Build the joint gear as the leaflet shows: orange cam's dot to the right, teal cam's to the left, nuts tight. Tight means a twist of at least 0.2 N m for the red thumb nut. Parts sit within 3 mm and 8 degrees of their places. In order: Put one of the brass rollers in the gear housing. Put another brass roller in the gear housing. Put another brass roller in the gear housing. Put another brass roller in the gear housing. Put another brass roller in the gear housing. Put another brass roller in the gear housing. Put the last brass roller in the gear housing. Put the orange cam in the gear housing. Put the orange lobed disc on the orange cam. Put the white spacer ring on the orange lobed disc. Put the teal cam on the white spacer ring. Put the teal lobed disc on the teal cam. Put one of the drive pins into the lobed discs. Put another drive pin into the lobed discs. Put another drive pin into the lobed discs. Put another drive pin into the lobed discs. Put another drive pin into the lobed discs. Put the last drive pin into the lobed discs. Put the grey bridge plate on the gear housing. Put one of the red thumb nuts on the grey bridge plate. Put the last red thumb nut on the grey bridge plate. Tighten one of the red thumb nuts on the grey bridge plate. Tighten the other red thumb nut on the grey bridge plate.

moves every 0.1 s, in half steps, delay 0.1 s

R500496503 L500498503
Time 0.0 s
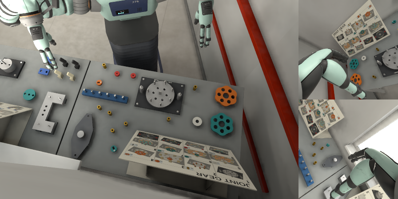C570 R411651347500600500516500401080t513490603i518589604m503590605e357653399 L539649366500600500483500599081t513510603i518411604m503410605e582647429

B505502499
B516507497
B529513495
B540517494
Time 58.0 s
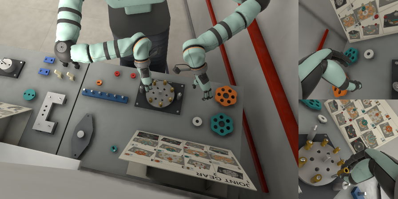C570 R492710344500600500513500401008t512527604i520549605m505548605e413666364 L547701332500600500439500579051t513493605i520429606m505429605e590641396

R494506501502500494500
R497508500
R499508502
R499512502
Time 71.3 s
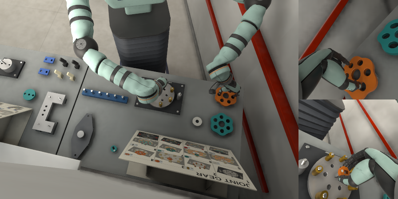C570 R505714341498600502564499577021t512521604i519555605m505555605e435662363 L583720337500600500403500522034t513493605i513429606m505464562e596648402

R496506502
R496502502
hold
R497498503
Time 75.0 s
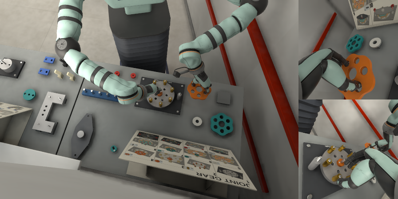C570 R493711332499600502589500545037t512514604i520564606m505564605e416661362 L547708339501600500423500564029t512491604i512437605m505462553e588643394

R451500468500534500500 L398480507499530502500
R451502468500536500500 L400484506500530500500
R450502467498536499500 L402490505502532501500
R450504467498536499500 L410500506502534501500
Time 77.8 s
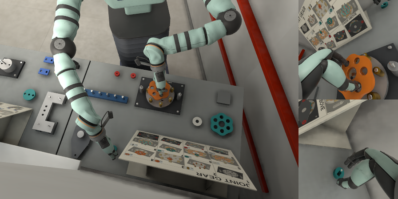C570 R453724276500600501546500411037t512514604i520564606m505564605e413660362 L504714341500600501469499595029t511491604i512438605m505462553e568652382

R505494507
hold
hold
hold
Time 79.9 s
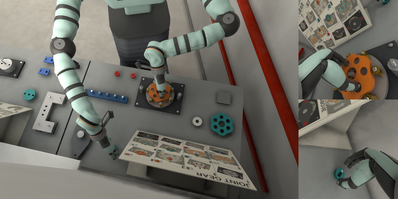C570 R453723277500600501546500411037t512514604i520564606m505564605e413660362 L505718340500600500468500595029t511491604i512438605m505462553e567655382

hold
L502502501t502480497
L503506503
L502510504
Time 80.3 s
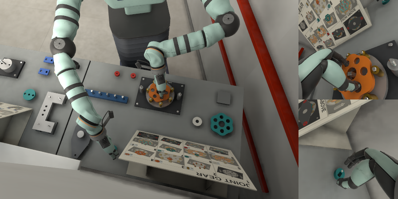C570 R453723277500600501546500411037t512514604i520564606m505564605e413660362 L505719340500600500468500595029t511491604i512438605m505462553e567655382

L500512503
L500510503
L500508503
L500504503
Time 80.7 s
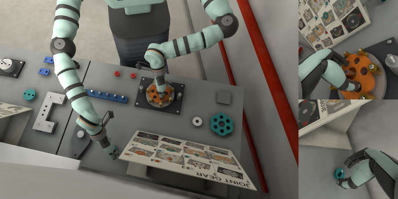C570 R453723277500600501546500411037t512514604i520564606m505564605e413660362 L505722340500600500468500595029t511491604i512438605m505462553e567657382

L502502501t502485498i502514497
L502502501t501495500i501505500
L500500503t500501500i500499500
hold
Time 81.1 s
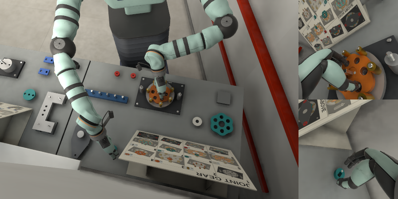C570 R453723277500600501546500411037t512514604i520564606m505564605e413660362 L505723340500600500468500595029t512492604i513437605m505462553e567658382

Lt500501500i500498500
Lt500502500i500497500
Lt500504500i500495500
hold
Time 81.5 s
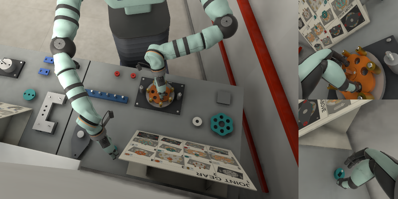C570 R453723277500600501546500411037t512514604i520564606m505564605e413660362 L505723340500600500468500595033t512494604i513435605m505462553e567658382

L500496503i500498500
L500484503t500502500
L500472503t500499500i500498500m500501502
L502458501t501496500m500500505
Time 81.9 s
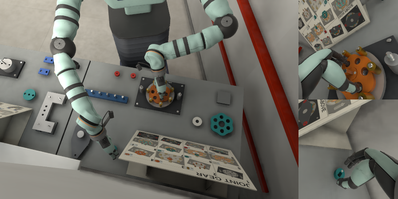C570 R453724277500600501546500411037t512514604i520564606m505564605e413660362 L505722340500600500468500595038t512497604i513432605m505462553e567658382

L505450497t501497500i500498500m500501509
L524460483t501497500i500501500
L546472466t500497500i500499500
L565486450t500498500
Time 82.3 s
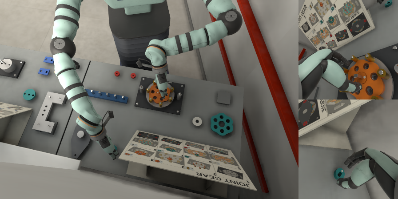C570 R453723277500600500546500411037t512514604i520564606m505564605e413660362 L507713338500600500468500595035t512494604i513430605m505464561e570652383

L577496441500502500500i500499500
L582504438
L582508438
L582512438e517504511
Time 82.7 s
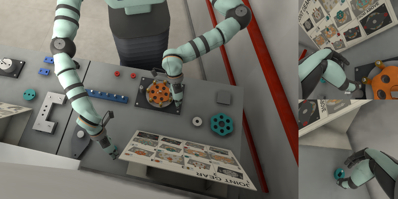C570 R453723277500600501546500411037t512514604i520564606m505564605e413660362 L523713325500600501468499595034t512493604i513429605m505464563e578652387

L579516438
L573518443498502499500
L562522453
L540522471
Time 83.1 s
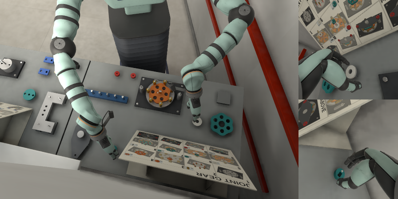C570 R453723277500600500546500411037t512514604i520564606m505564605e413659362 L541717311500600501469499595034t512493604i513429605m505464563e581654389

L520520488
L507510498
hold
hold
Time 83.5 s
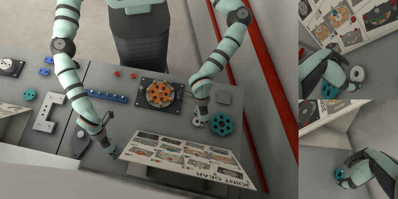C570 R453723277500600501546501411037t512514604i520564606m505564605e413659362 L547721306500600500469500595034t512493604i513429605m505464563e580656389

hold
hold
L499496502
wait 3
L497504503
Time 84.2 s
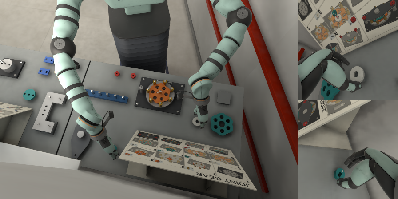C570 R453723277500600501546500411037t512514604i520564606m505564605e413659362 L547721306500600500469500595034t512493604i513429605m505464563e580657389

L497512503
L499516504
L499514504
L500508503
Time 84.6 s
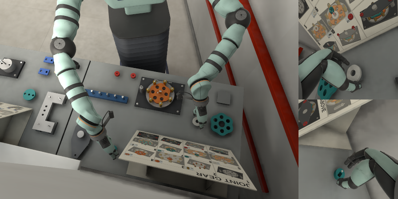C570 R453723277500600501546500411037t512514604i520564606m505564605e413659362 L547725307500600500469500595034t512493604i513429605m505464563e580658389

L500502503t500497500i500503500
L500500503t500495500i500505500
L499500502t500495500i500505500
Lt500496500i500505500
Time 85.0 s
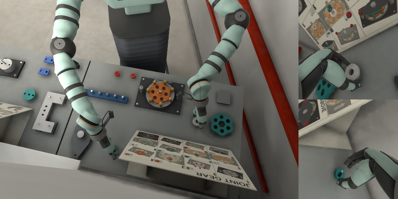C570 R453723277500600500546500411037t512514604i520564606m505564605e413659362 L547726307500600500469500595029t513489604i513433605m505464563e579659389

Lt500496500i500505500
Lt500496500i500505500
Lt500495500m500500499
Lt501489498i501510498m500500498
Lt501484497i502516497m500500497
L500496503
L500488503t501483497i502517496m500500497
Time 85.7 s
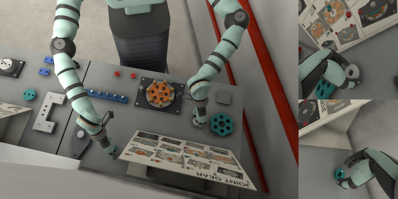C570 R453723277500600501546500411037t512514604i520564606m505564605e413659362 L547726307500600500469500595023t513485604i513437605m505464560e579659389

L499480504500502500500
L492468509500510500500m500500497
L484458516500518500500
L469452529500526500500
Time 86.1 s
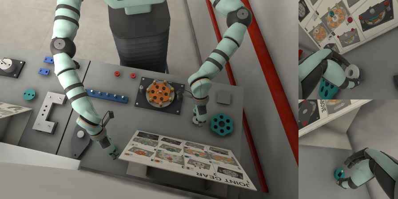C570 R453723277500600501546501411037t512514604i520564606m505564605e413659362 L546721308501600500474500597022t513486604i513438605m505464557e581657390

L451452540500532500500m500500498
L440456551500534500500e515472507
L433462559502534501500
L428468562502534501500m500499498
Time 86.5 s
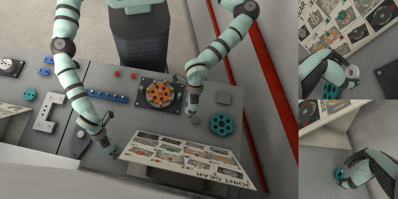C570 R453723277500600501546500411037t512514604i520564606m505564605e413659362 L534712317501600499498501600022t513486604i513438605m505464555e585651392

L424472564502536501500
L424478564503536500500
L428484562503534500500
L433494556502536501500
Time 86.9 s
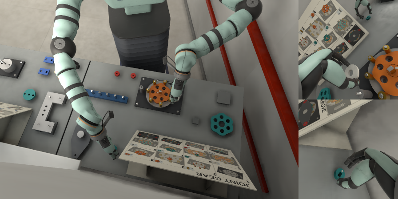C570 R453723277500600501546500411037t512514604i520564606m505564605e413660362 L518707330501600500525500597023t513486604i513438605m505463553e586648392

L441506550500536500500
L454520540500532500500
L469530529502526501500
L484528516502518501500
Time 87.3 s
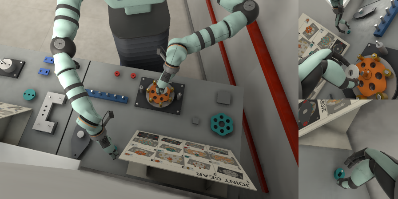C570 R453723277500600501546500411037t512514604i520564606m505564605e413660362 L507710340501600499548500588023t513486604i513438605m505463553e584651391

L495518506
L500508503500502500500
L500500503
hold
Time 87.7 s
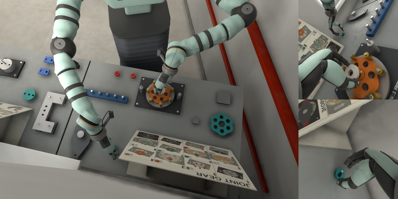C570 R453723277500600501546501411037t512514604i520564606m505564605e413660362 L505714341501600500553500585023t513486604i513438605m505463553e584654391

hold
R499504507 L499502502
R499510507 L497506500
R499512507 L496508502498500499500
R499512507 L497510503
R499508504 L500512503
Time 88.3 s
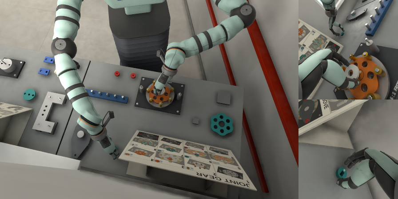C570 R453726277500600500546500411037t512514604i520564606m505564605e414661362 L505715341501600499553500585023t513486604i513438605m505463553e583655391

R499502504t500503500i500496500m500497500 L500514503
R501500506t500505500i500494500m500495500 L500514503
Ri500494500m500495500 L500514503t502487498i501512498
Rt500504500i500494500m500495500 L500510503t500496500i500504500
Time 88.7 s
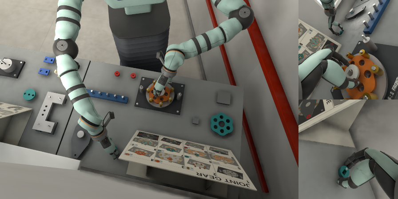C570 R453728277500600501546501411032t512517604i520561606m505561605e415662362 L505719341501600499553500585023t513486604i513438605m505463553e583658391

Rt500504500i500494500m500495500 L499504502t500501500i500499500
Rt500504500i500494500m500495500 L499500502t500501500i500499500
Rt500499500i500498500m500495500 Lt500501500i500498500
Rt501506499i500496499m500498499 Lt500502500i500498500
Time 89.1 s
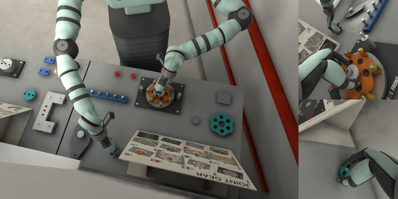C570 R453728277500600500546500411023t512519605i520555606m505556606e415662362 L505721341501600499553500585026t513488605i513436605m505463553e583659391

Rt502513497i499494498m500496498 Lt500505500i500494500m500500501
Rt502519495i499492497m500494497 Li500492500m500501505
Li500492500m500501506
Ri498490497m499492497 Lt500501500i500494500m500501506
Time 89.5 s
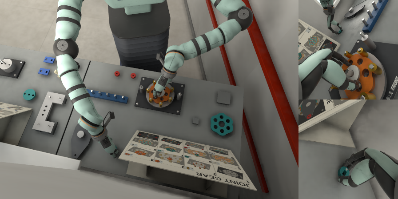C570 R453728277500600501546500411021t513521604i520554606m506555605e415662362 L505721341501600499553500585032t512491605i513432605m505463555e583659391

Ri498490497 L500496503m500500504
R499488504498498499500 L500486503m500500503
R501480508498496499500 L500474503i500501500e499478494
R505474519500492500500 L500466503i500503500
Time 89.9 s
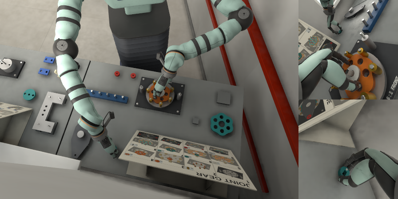C570 R453727277500600500547500412021t512521604i520554606m505555605e414662362 L505720341501600499553500585035t512492605i513426605m505464561e583658391

R509470536500486500500e463472501 L503462500500498500500t500498500i500502500
R516468560500478500500 L516456493500494500500t500492499i500507500m500500499
R522468580500472500500 L531452484500488500500t500501500i500501500m500499501
R527472593502470501500 L554462472502484501500t500503500
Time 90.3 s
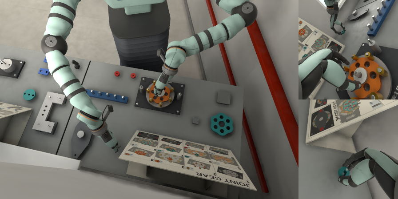C570 R456722284500600499556499417021t512521604i520554605m505554605e404656363 L507712340501600499551500586031t512490604i513430605m505464562e584652391

R531474595502470501500 L574474460502484501500m500500501
R539476594503468500500 L585488456500484500500
R548478589503468500500 L589498454500484500500
R558480581503468500500 L588504453500486500500
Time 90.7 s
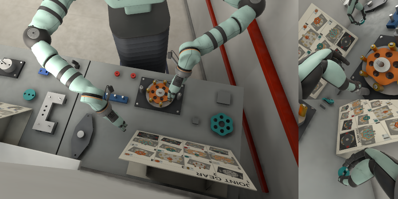C570 R463716304500600499574500432021t512521604i520554605m505554605e392650366 L522706332500600500541500591034t512492605i513429605m505463563e590647396

R568482574503468500500e516492493 L588506453498486499500
R576482568503470500500e533492485 L588508453498486499500
R580484563503470500500 L587508455500486500500
R583484560500468500500 L587508455500486500500
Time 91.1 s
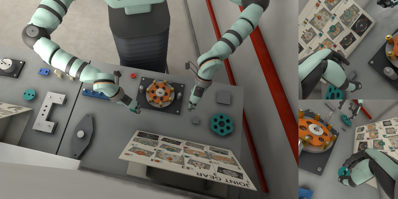C570 R477713321499600500587500452021t512521604i520554605m505554605e395647365 L541708321500600500530500595034t512493605i513429605m505464563e594647399

R581484559500468500500 L585510453498486499500
R578486559501470498500 L584516455497486500500
R574492555501470498500 L581522458497486500500
R563498546500474500500 L569528463498486499500
